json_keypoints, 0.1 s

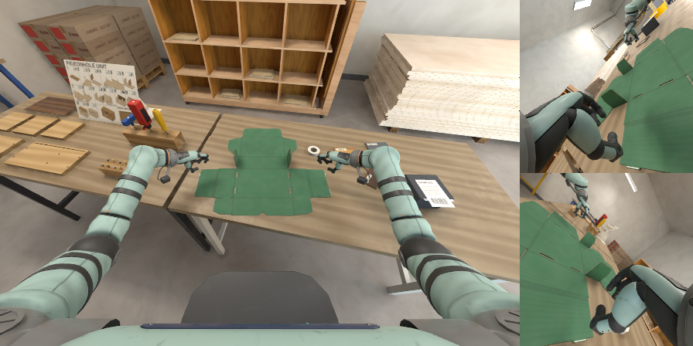R 552 -259 72, 21 28 -94, 55 76 35, 18, tips 13 18 90, 14 60 92, 5 37 62. L 555 236 71, 20 -28 -94, -54 77 -35, 18, tips 14 -18 91, 14 -61 91, 5 -37 62. Base. Head 0 49. Camera 93 0 608, 62 0 -78, 0 -100 0
{"right": {"points": [527.1, -292.4, 184.8, 541.6, -273.2, 65.8, 562.2, -244.6, 78.8], "thumb": [13.4, 18.4, 90.0], "index": [13.9, 60.3, 91.9], "middle": [5.3, 36.7, 62.3]}, "left": {"points": [530.6, 269.6, 183.9, 544.8, 250.6, 64.7, 565.4, 221.5, 77.9], "thumb": [13.6, -18.0, 90.6], "index": [13.8, -60.8, 91.4], "middle": [5.1, -36.6, 62.3]}, "base": [0.0, 0.0, 0.000], "head": [0.001, 0.854]}

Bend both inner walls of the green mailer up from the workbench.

{"right": {"points": [516.6, -312.3, 158.3, 525.7, -299.7, 37.9, 546.6, -270.2, 48.4], "thumb": [13.3, 18.3, 90.0], "middle": [5.4, 36.2, 62.7]}, "left": {"points": [520.0, 290.8, 156.8, 528.6, 278.6, 36.2, 549.5, 248.6, 46.7], "thumb": [13.6, -18.3, 90.6], "index": [13.7, -60.2, 91.3], "middle": [4.8, -36.7, 62.6]}, "base": [0.0, 0.1, 0.000]}
